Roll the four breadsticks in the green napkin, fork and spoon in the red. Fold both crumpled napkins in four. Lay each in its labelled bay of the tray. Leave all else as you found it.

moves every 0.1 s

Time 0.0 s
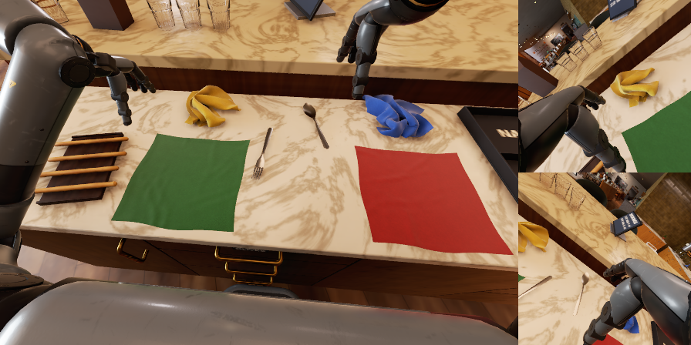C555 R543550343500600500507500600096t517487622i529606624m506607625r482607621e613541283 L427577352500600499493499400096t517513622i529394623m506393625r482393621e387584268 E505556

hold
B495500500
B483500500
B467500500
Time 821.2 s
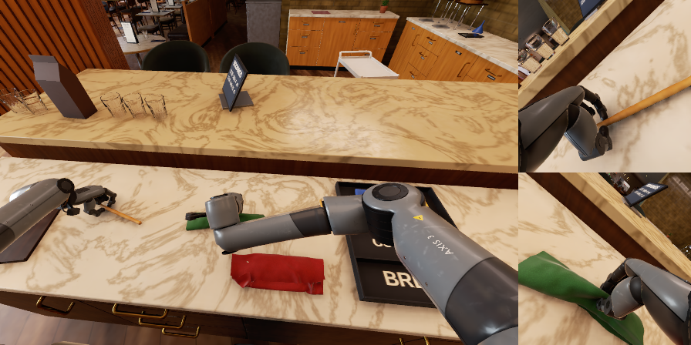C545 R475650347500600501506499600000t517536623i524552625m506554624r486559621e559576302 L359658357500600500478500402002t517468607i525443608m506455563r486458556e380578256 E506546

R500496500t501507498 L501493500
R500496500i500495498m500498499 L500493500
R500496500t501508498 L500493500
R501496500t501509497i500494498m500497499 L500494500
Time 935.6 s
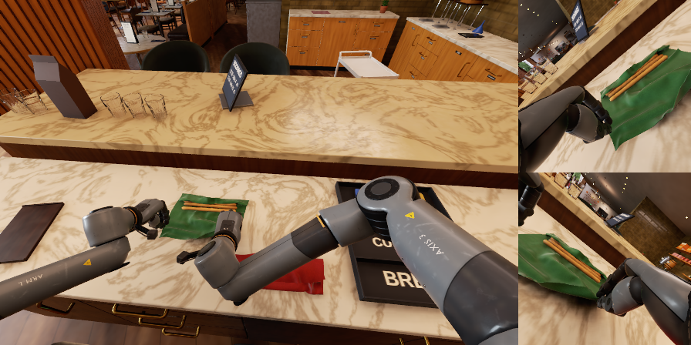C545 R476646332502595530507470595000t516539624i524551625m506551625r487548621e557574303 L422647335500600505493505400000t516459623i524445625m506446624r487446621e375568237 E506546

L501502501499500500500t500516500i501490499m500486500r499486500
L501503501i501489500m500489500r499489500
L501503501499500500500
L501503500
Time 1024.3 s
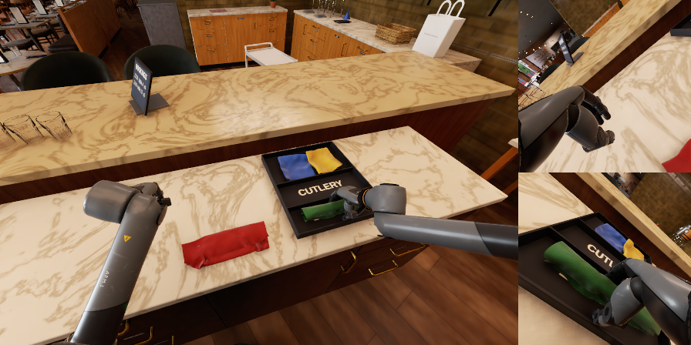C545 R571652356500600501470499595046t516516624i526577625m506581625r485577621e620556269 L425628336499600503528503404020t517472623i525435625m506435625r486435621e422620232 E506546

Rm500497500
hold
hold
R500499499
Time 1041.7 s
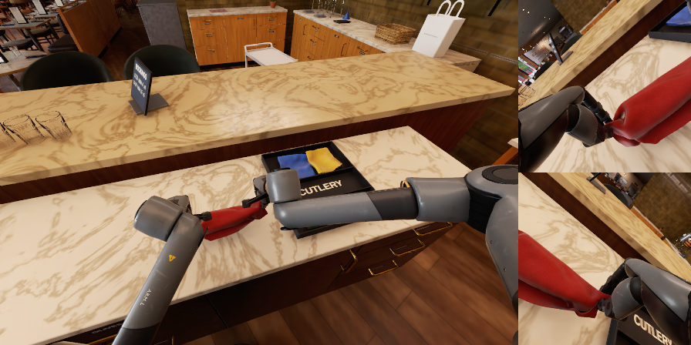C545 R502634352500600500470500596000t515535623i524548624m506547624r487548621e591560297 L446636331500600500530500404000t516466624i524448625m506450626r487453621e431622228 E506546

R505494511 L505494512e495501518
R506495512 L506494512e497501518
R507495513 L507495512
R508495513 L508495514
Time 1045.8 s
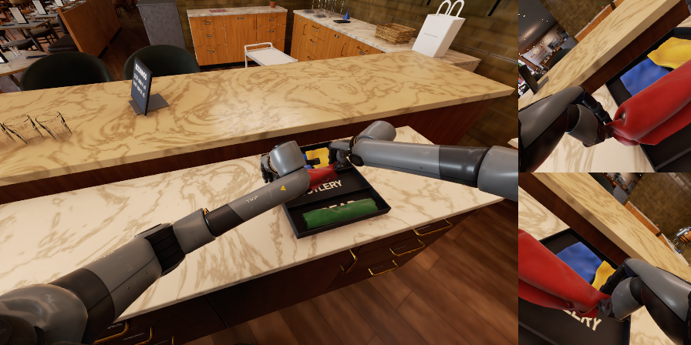C545 R569630391500600500470500595000t515535623i524548624m506547624r487548621e604548289 L514631371499600500530500405000t516466624i524448625m506450626r487453621e448600295 E506546

R524502508 L525502508e515482514
R523503507 L523502508500500499500e518486510
R521503507 L521502507
R519503506 L518503506
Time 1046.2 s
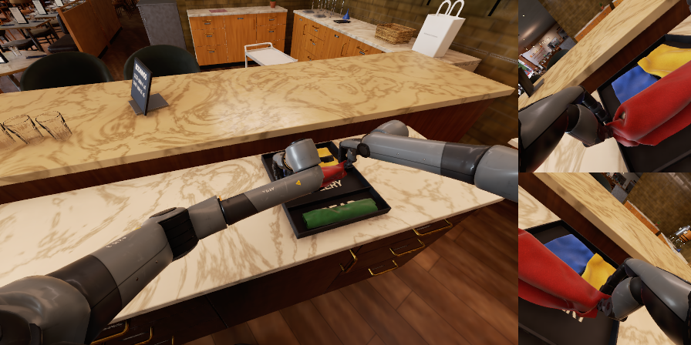C545 R579631395500600500470500595000t515535623i524548624m506547624r487548621e603551290 L524633375500600500530500405000t516466624i524448625m506450626r487453621e456594300 E506546

R515503505 L515503505
R511504504 L512503503
R508503503 L509504502
R507504502 L506504502
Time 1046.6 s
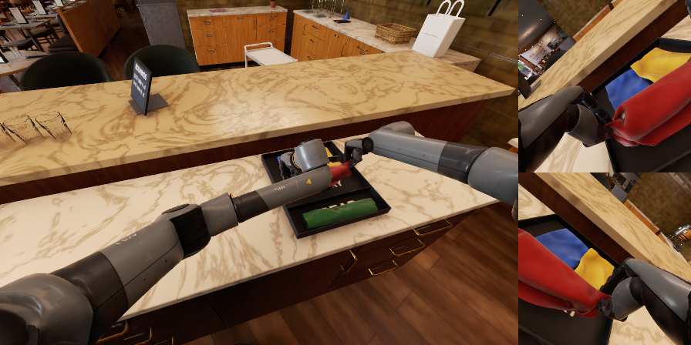C545 R585633397500600500470500595000t515535623i524548624m506547624r487548621e602554291 L529634377500600500530500405000t516466624i524448625m506450626r487453621e462592300 E506546

R505506501 L505506501
R505506501 L505507501
R505507501 L505508501
R504508501 L504508501
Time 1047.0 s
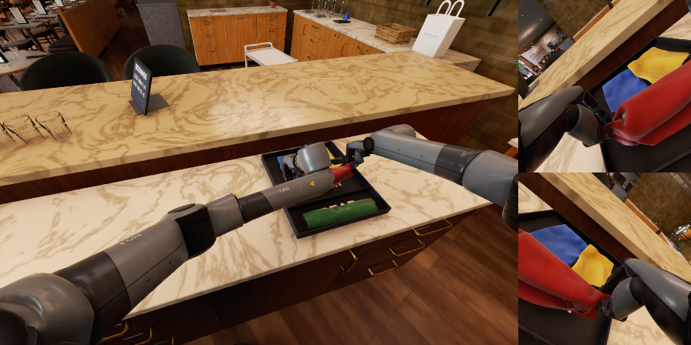C545 R587636398500600500470500596000t515535623i524548624m506547624r487548621e601556292 L532637378500600500530500405000t516466624i524448625m506450626r487453621e465591300 E506546

R503510501 L503509501
R502510501 L502509501
R502509500 L502509500
R501509500 L502509500
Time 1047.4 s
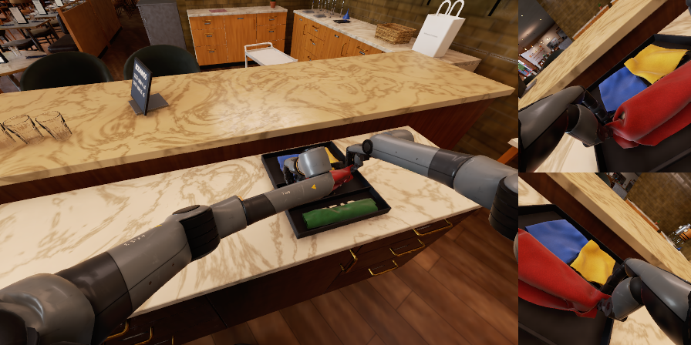C545 R588640398500600500470500596000t515535623i524548624m506547624r487548621e599559292 L533641378500600500530500405000t516466624i524448625m506450626r487453621e467591299 E506546

R501507500 L501508500
R500504500 L500505500
R500502500
hold
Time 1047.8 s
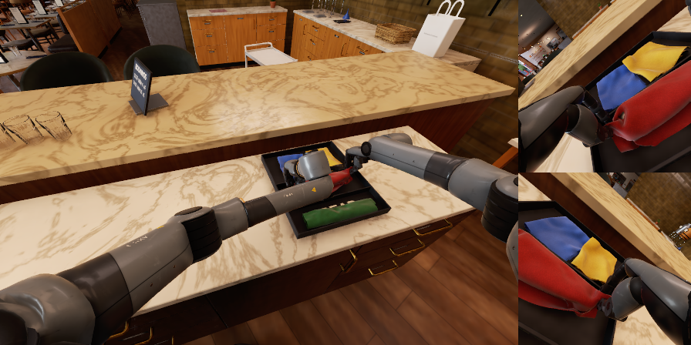C545 R589643398500600500471500596000t515535623i524548624m506547624r487548621e598561293 L533644378500600500530500405000t516466624i524448625m506450626r487453621e468591299 E506546

hold
L500500499
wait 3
L500500499
hold
hold
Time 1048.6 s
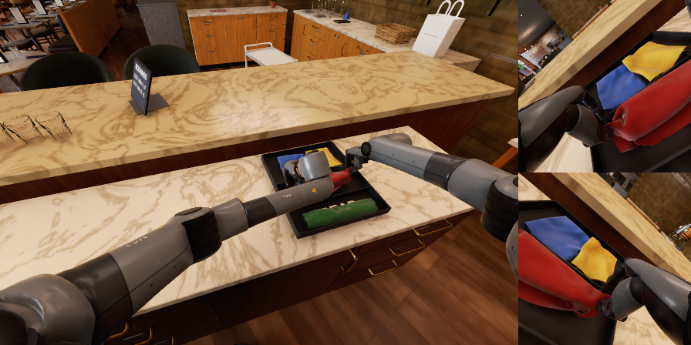C545 R589643398500600500471500596000t515535623i524548624m506547624r487548621e598561293 L533644378500600500530500405000t516466624i524448625m506450626r487453621e468592298 E506546

hold
R500500499 L500500499
R500502499 L500502499
R500504497 L500503498
R500505497 L500504497
R501505496 L501505496
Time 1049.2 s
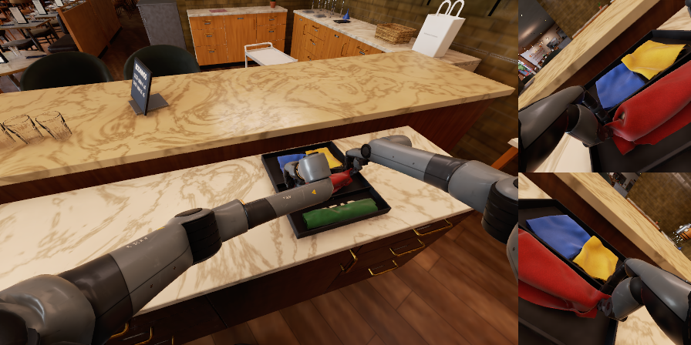C545 R589644397500600500470500596000t515535623i524548624m506547624r487548621e598562292 L533646377500600500530500405000t516466624i524448625m506450626r487453621e468592298 E506546

R501504495 L501505496
R502503493 L502503494
R503503491 L503502492
R503503490 L503502490
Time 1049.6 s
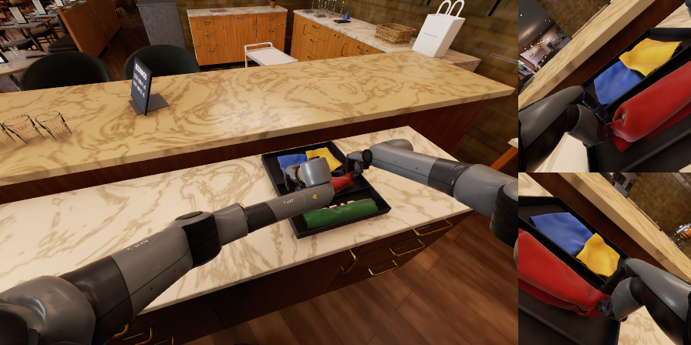C545 R590646395500600500471500596000t515535623i524548624m506547624r487548621e601562291 L534647375500600500530500405000t516466624i524448625m506450626r487453621e468594297 E506546

R502502490e508494494 L502502490
R502502491e506492496 L502503491
R502502492e506496495 L502503492
R502503493e505499496 L502503493
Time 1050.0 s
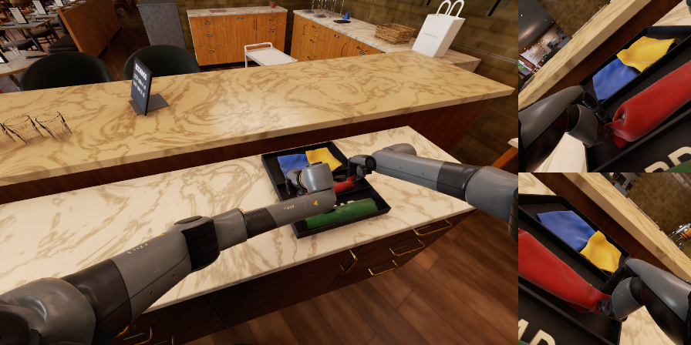C545 R591647391500600500471500596000t515535623i524548624m506547624r487548621e604560289 L535649371500600500530500405000t516466624i524448625m506450626r487453621e467596296 E506546

R501504495 L501504495
R501504496 L501504496
R501505496 L500505497
R500505498 L500505498
